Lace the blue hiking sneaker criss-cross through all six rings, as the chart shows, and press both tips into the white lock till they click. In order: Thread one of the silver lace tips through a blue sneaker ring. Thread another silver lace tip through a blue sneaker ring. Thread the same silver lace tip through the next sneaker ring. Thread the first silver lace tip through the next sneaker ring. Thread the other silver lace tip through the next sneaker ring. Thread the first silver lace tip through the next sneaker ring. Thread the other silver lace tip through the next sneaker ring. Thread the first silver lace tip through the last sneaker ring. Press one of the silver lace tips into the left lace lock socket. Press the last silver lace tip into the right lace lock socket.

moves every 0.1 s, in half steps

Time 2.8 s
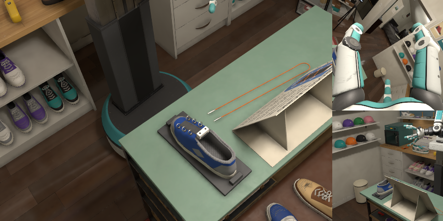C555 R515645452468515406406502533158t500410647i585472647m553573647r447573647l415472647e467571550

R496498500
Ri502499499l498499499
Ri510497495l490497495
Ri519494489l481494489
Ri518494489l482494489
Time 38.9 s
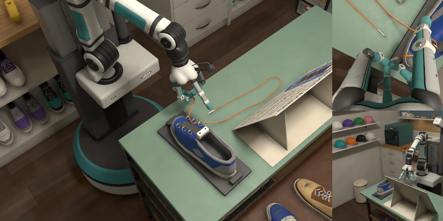C555 R507757449521595478407512465002t500492633i597469642m507508633r494506632l403469642e409677515

R554480579510496499500
R558480581510496499500
R558484579508494498500
R556490577506494496500
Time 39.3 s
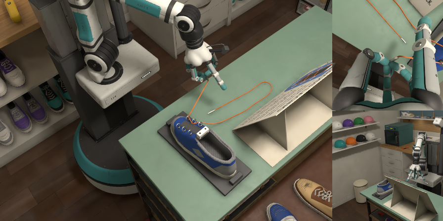C555 R520753467522596485409515462002t500492633i597469642m507508633r494506632l403469642e413676512

R554494577504494494500
R554496577504494492500
R554500577503492490500
R556500575501492490500
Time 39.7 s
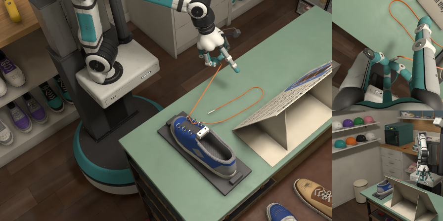C555 R533752485527595488411520458002t500492633i597469642m507508633r494506632l403469642e417676511

R554500575501494490500
R554500577501494490500
R554500577501494490500t500503498i505498496m496495496
R556500577501494490500
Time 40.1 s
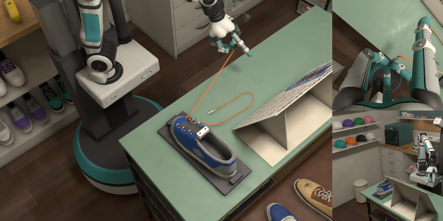C555 R546753502534593489415526454002t500492633i597469642m507508633r494506632l403469642e424677512

R554500575501494490500
R552502571501494490500
R543508552502494494500
R533516526504496502500
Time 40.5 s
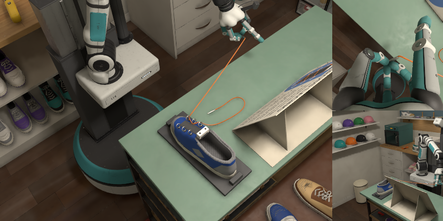C555 R558754517540591491418531451002t500491633i597468642m507507633r494506632l403469642e433678514

R528532493507500516500
R526550465508504530500
R529560450510504540500
R527560449510504540500
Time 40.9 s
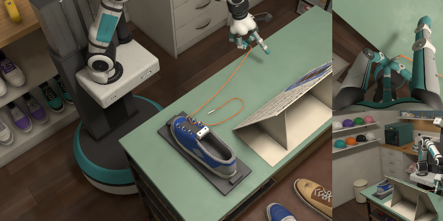C555 R564764512520598496413516454002t500491633i597468642m507507633r494506632l403469642e451685512

R522554457508504534500
R514546469503502524500
R505538484501500512500
R500528496500500504500
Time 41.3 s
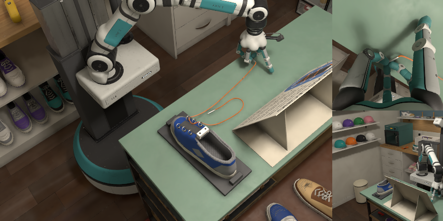C555 R568775505501600500410501456002t500491633i597468642m507507633r494506632l403469642e467694509

R498518500
R498512500
hold
Rt500502499m497497497r502499499l496498497
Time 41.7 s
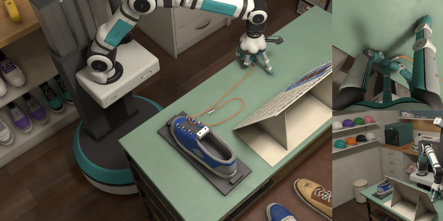C555 R568778505501600499410500456002t500491633i598468641m507507633r494506632l403469642e467694509

R498502500t500501500i501500499m499499499r501500500l499499499
Rt500499500i500500501m500501500r500501500l499500500
Rr500501500
Rt500498500m500501500r499501500l499500499
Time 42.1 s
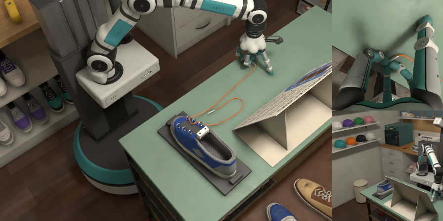C555 R568778505501600499410501456004t500491633i599468641m507508634r493506633l403469642e467694510

Rt500498500i497501502m501501500r499501500
Rt500496500i501500500m502503500r498503500l499499499
Rt500494499i503499498m503505499r497506499l494498496
Ri509497493m502504499r498505500l489496492
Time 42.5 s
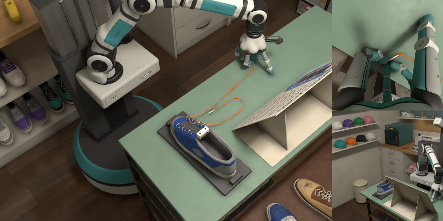C555 R568778505501600499410501456009t500488633i600468640m508510634r492508633l403468641e467694509

Ri509497493r499504500l489496492
Ri513496489m500501500l492497493
Ri509497492l495499496
Ri505498496
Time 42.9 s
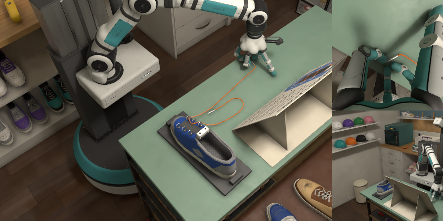C555 R568779505500600500410500456016t500484632i611464631m510513633r490513632l392465634e468694509

hold
Rl496499496
Rl497499497
hold
Rl496498496
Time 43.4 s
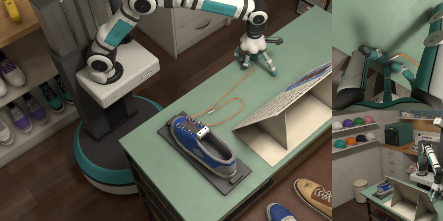C555 R568779505500600500410500456017t500484632i612463629m510513633r490513632l390465632e468694509

hold
Rl498499497
Rl500500499
hold
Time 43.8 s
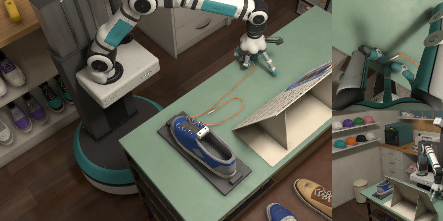C555 R568779505500600500410500456017t500484632i612463629m510513633r490513632l388464629e468694509

Rl499500500
R496492500
R496482500t500502499i498501502m498498499r501498499l501500501
R494472498500488500500t500501500i501500500m499499500r501499500l501500501
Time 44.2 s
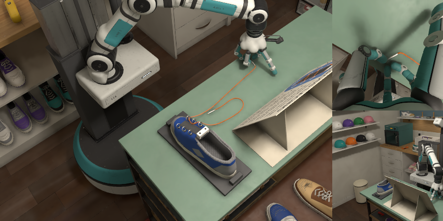C555 R568776505500600500411500455015t500484632i612464630m509512632r491512632l388463629e467694509

R489464491498468498500i500501500m499499499
R483464483496446498500t500502499i497501503m498498499r502498499l503501503
R477474477494424498500t500501500i501500500m500499500r501500500l500501500
R475480473494410498500t500502499i499500501m499498499r501499499l502501501
